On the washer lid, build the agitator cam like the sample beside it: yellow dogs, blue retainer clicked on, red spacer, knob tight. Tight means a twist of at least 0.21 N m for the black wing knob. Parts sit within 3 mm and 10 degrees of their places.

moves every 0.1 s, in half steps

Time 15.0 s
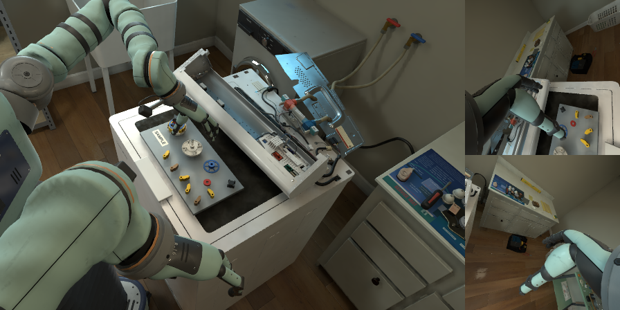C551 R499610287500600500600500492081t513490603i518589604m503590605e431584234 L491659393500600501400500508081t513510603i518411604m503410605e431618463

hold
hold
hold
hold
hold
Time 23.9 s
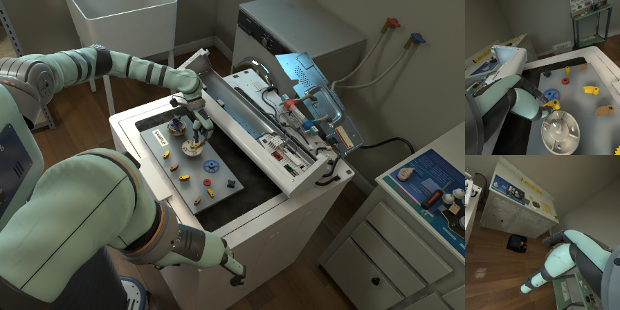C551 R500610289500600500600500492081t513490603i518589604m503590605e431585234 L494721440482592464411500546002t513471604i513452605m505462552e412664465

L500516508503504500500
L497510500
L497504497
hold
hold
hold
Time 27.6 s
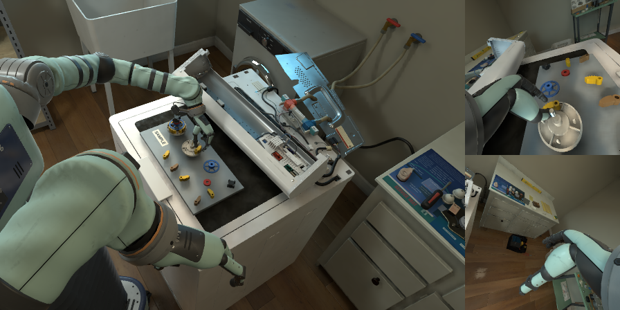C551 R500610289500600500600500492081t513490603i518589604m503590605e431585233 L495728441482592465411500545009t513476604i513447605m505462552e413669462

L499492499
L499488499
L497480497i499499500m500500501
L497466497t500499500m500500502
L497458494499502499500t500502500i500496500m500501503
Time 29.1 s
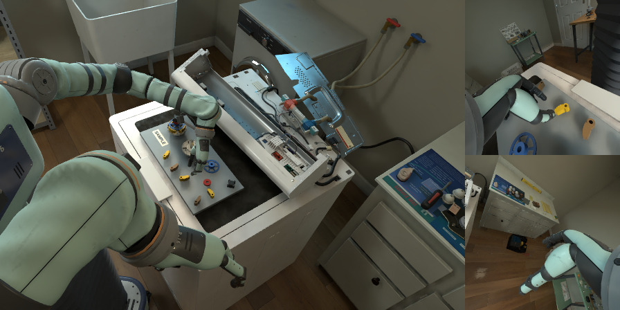C551 R500610289500600500600500492081t513490603i518589604m503590605e431585233 L489725414464592486464500593013t512479604i513443605m505464562e429671454

L496500496
hold
L499498499500500500500
hold
hold
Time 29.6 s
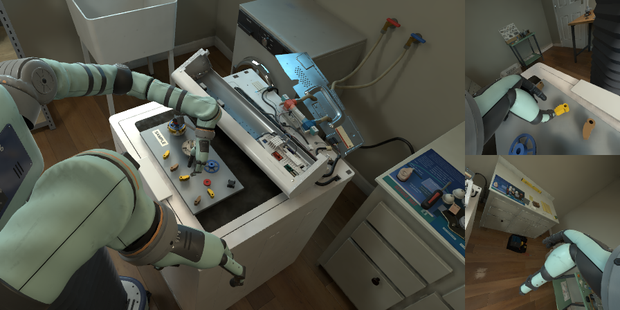C551 R500610289500600500600500492081t513490603i518589604m503590605e431585233 L489725414464592486464500593013t512479604i513443605m505464562e429671454

hold
hold
hold
L494498500
L493504498
L490516495
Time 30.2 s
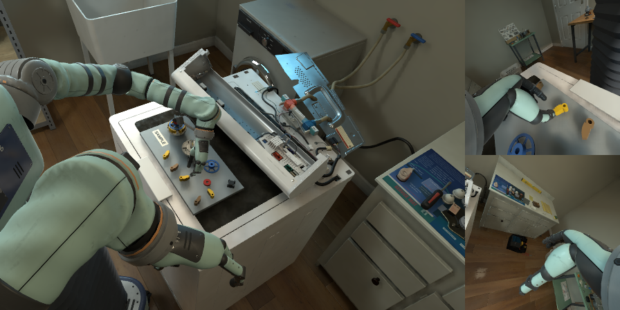C551 R500610289500600500600500492081t513490603i518589604m503590605e431585233 L489726414464592486464500593013t512479604i513443605m505464562e429671454

L487526495
L485528495
L485526495t500498500i499503500
L487518495t500496500i500505500
L494508497i500505500
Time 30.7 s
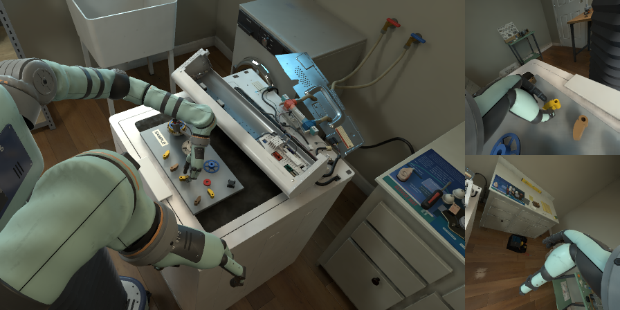C551 R500610289500600500600500492081t513490603i518589604m503590605e431585233 L485733412464592486464500593010t513477604i513445606m505464562e426675452

Lt500497500i500506500
L497498500t500497500i500506500
Lt500497501i501506500
Lt500497501i501506500
Lt500498499i500504498
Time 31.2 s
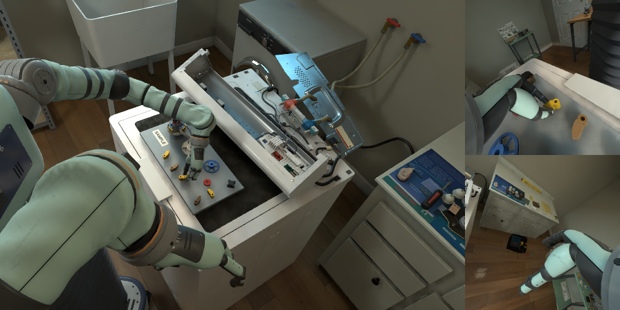C551 R500610289500600500600500492081t513490603i518589604m503590605e431585233 L485734412464592486464500593004t513474605i513452606m505464562e426675452

Lt501493497i502508496m500500498
Lt501487495i502512494m500500497
Lt501486495i502512495
Lm500500497
hold
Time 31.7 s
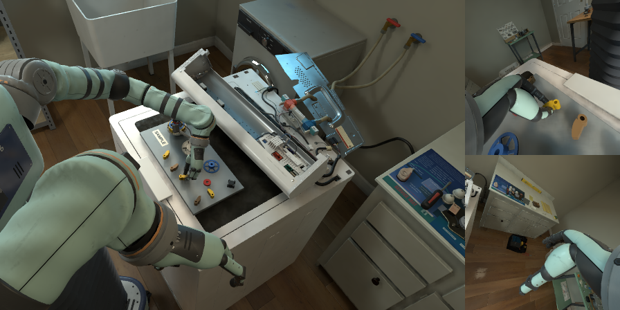C551 R500610289500600500600500492081t513490603i518589604m503590605e431585233 L485734413464592486464500593002t512473604i514453605m505464559e426675452

Lt502488496m500500497
L497492497
L499486499
L499474501501502501500m500500497
L497460506501508501500
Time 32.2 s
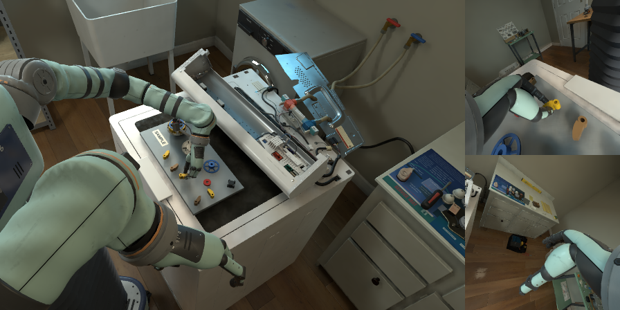C551 R500610289500600500600500492081t513490603i518589604m503590605e431585233 L485731413463592487465500594002t512473604i514453605m505463556e426674453

L499454520500522500500
L500454538500540500500
L499466555500560500500m500499499
L501480569500574500500
L501490569500574500500
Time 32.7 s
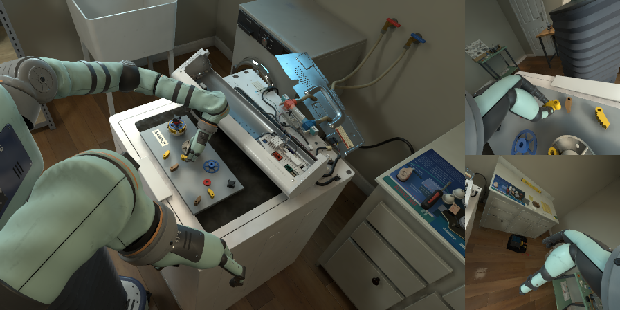C551 R500610289500600500600500492081t513490603i518589604m503590605e431585233 L485722426461592503508500600002t513473604i514453605m505462553e437666452

L500494562501566501500
L498500542501548501500
L496504522503528500500
L497504508
L496504501
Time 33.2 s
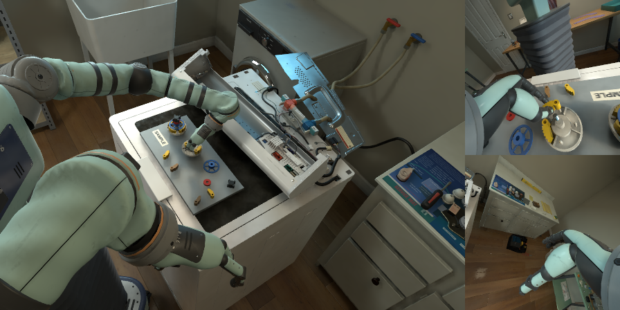C551 R500610289500600500600500492081t513490603i518589604m503590605e431585233 L486723436465592517544500590002t513473604i514453605m505462553e445664447

hold
hold
L499498499
hold
hold
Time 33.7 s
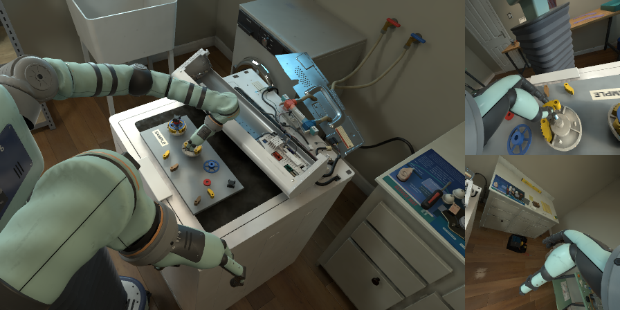C551 R500610289500600500600500492081t513490603i518589604m503590605e431585233 L486724436465592518544500590002t513473604i514453605m505462553e445664447

L497496497
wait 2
L496496498500498500500
L496498498500494500500
L497500500499492499500
L497502500499494499500
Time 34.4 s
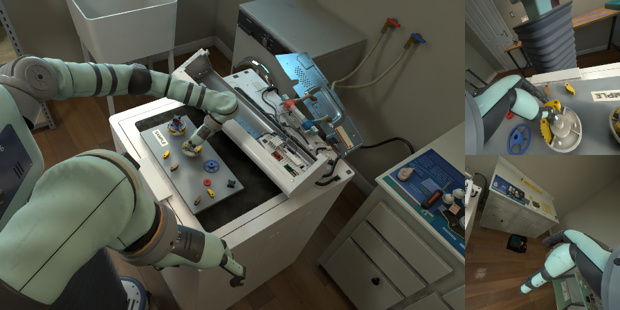C551 R500610289500600500600500492081t513490603i518589604m503590605e431585233 L485724436464592516540500591002t513473604i514453605m505462553e444664447

L497506497
L497508497
L499510499
L499510499
L497508497
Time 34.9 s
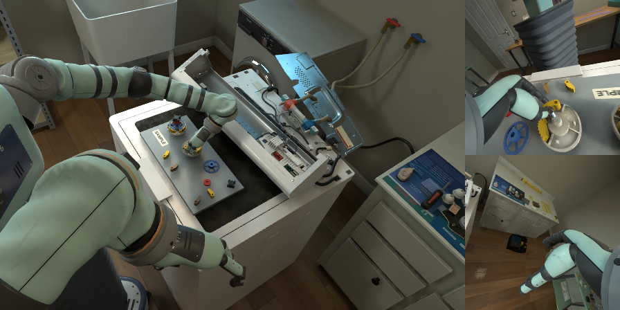C551 R500610289500600500600500492081t513490603i518589604m503590605e431585233 L485728436464592515540500592002t513473604i514453605m505462553e444666446

L496506498
L497502500
hold
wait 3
Lt501494498i501506498
Lt501500500i500501500
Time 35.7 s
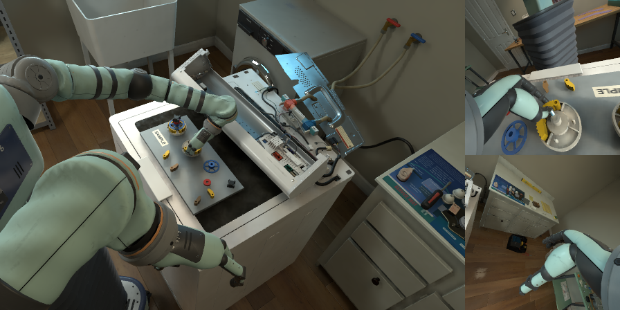C551 R500610289500600500600500492081t513490603i518589604m503590605e431585233 L485729436465592515540500592003t513473604i514453605m505462553e445667445

Lt500501500i500499500
Lt500501500i500498500
Lt500502500i500498500
Lt500503500i500497500
Lt500503500
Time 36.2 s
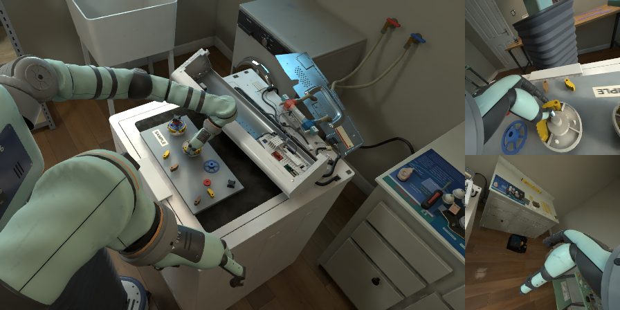C551 R500610289500600500600500492081t513490603i518589604m503590605e431585233 L485729436465592515540500592007t513475604i513450605m505462553e445667445

Lt500503500
Lt500503500
Lt500503500
hold
L497498500t500503500
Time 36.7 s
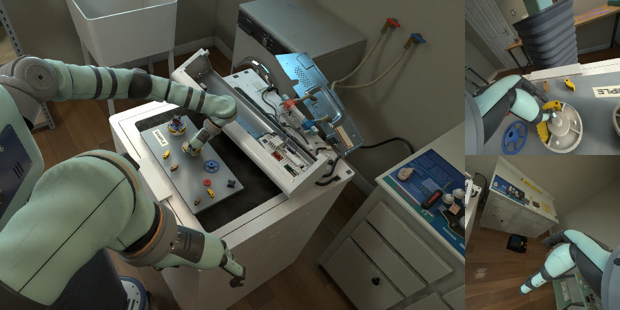C551 R500610289500600500600500492081t513490603i518589604m503590605e431585233 L485729436465592515540500592009t513477603i513448605m505462553e445667445

hold
L496496498
L497494500
L497490500t500502501
L497480500
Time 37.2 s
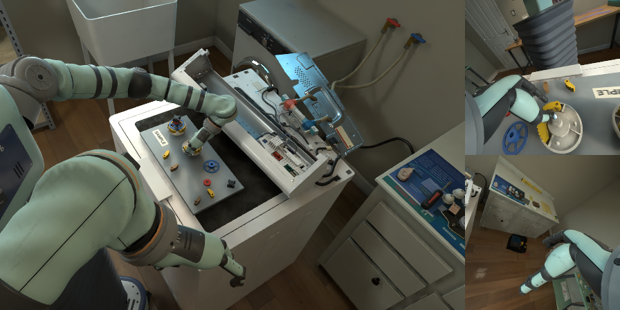C551 R500610289500600500600500492081t513490603i518589604m503590605e431585233 L485728436465592516540500592011t513479604i513448605m505462553e444666446

L497466497
L496458498500496500500t500503501i499495500m500501504
L494462500500490500500t500502500m500500504
L490472504499476501500i499495500m500500503
L481484506499456501500m500502504
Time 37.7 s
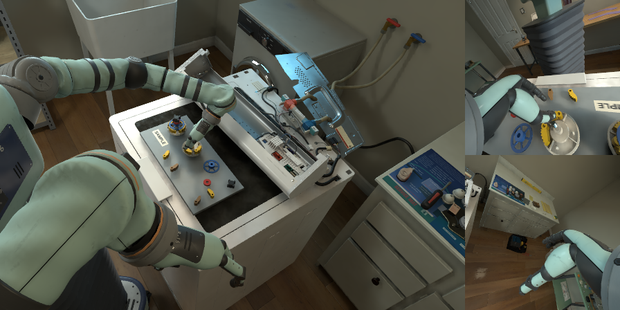C551 R500610289500600500600500492081t513490603i518589604m503590605e431585233 L484719436463592510527500596016t512481604i513443605m505463557e441662451

L473494509500436500500t500498500i500499500m500502504
L465498512500418500500
L462498515499408499500
L460498515499406499500m500499501
L460502512497406500500
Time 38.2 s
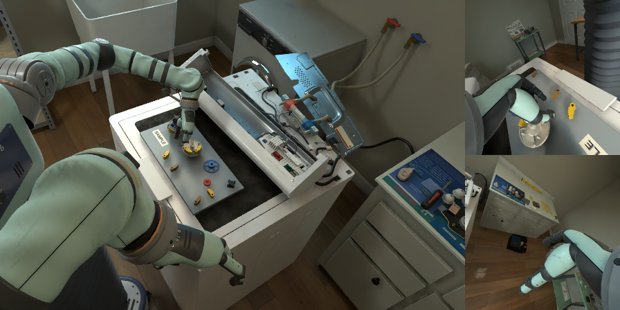C551 R499610289500600500600500492081t513490603i518589604m503590605e431585233 L475719439466592481449499586014t513479604i513442605m505464561e414659466

L460508512499406499500m500499501
L464516511499414499500m500499501
L469522507499428499500
L476522506499448499500
L484514503500470500500
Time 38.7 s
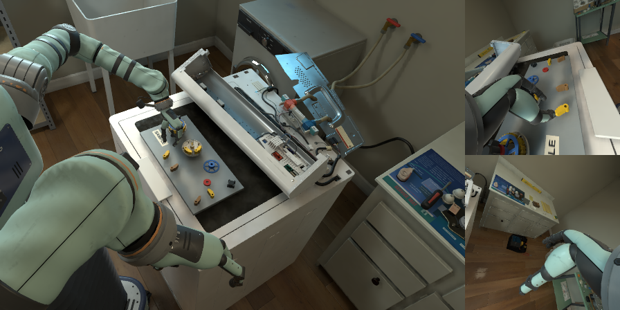C551 R499610289500600500600500492081t513490603i518589604m503590605e431585234 L468725441485592464407500538014t513479604i513442605m506463562e389653471

L493506501500486500500
hold
hold
L497496497
hold
L497496497
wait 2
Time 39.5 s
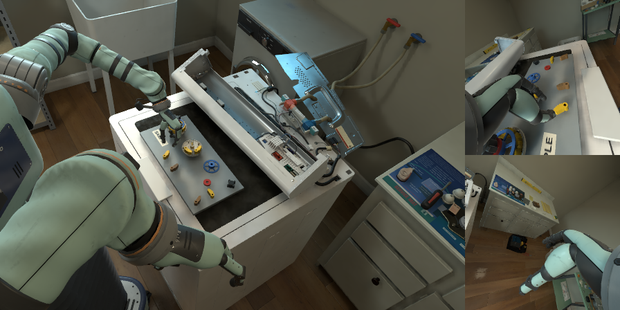C551 R500610289500600500600500492081t513490603i518589604m503590605e431585234 L467725441487592463406500534014t513479604i513442605m506463562e388653471

L499500496
L497504494500498500500
L496514490
L494524487
L492528485
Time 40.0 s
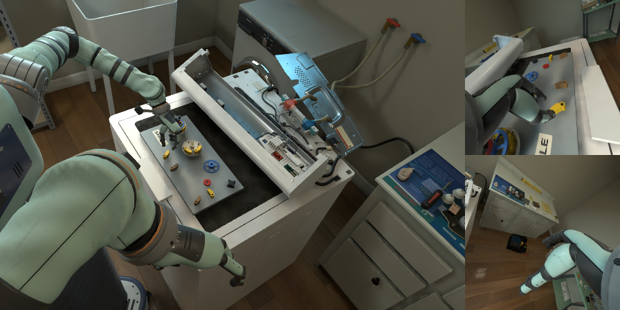C551 R500610289500600500600500492081t513490603i518589604m503590605e431585234 L467729439487592463406500533014t513479604i513442605m506463562e388656470

L492526485t500497500i500503500
L496516490t500495500i500505500
L497508494i500505500
Lt500496500i500505500
Lt500496500i501505500
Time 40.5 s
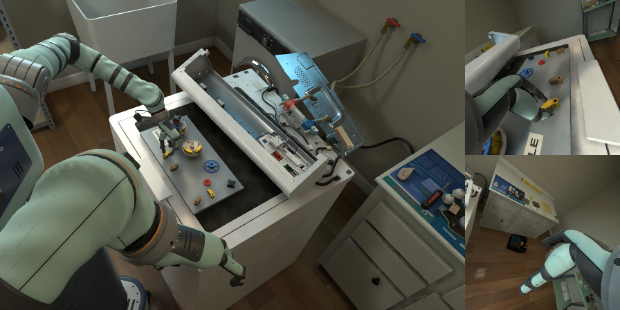C551 R500610289500600500600500492081t513490603i518589604m503590605e431585234 L467734437487592463406500533007t513474604i513448606m506463562e388659469

Lt500496500i501506500
Lt500496500i501506500
Lt500497499i500504499
Lt501492497i501508496m500500498
Lt501487495i502512494m500500497
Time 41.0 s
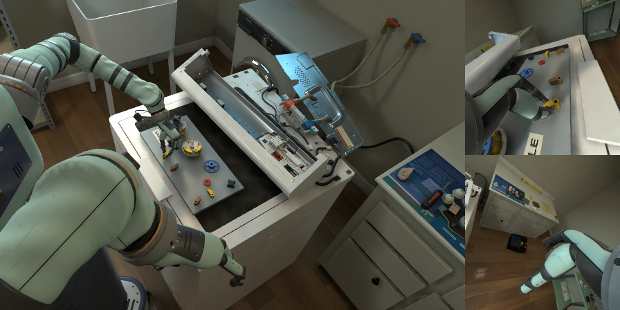C551 R500610289500600500600500492081t513490603i518589604m503590605e431585234 L466734437487592463406500533003t513473604i513452606m506463562e388659469

Lt501486495i502512495
Lm500500497
Li502513496
Lt502488496i502513495m500500497e494506497
Le485524489
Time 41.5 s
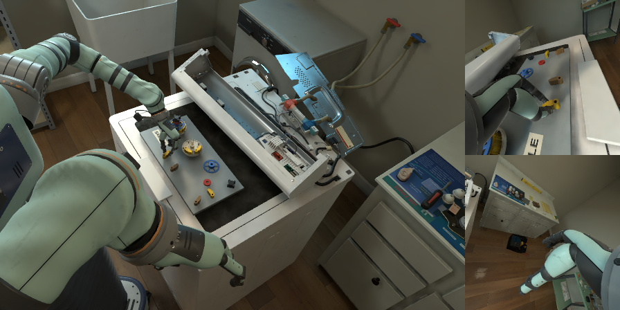C551 R500610289500600500600500492081t513490603i518589604m503590605e431585234 L466734437487592463406500533001t512471604i513452605m506463557e387660469

Le478538482
Lm500500498e477546478
L497494497e480540478
L497492497e488524487
L499480499m500500498e493500498
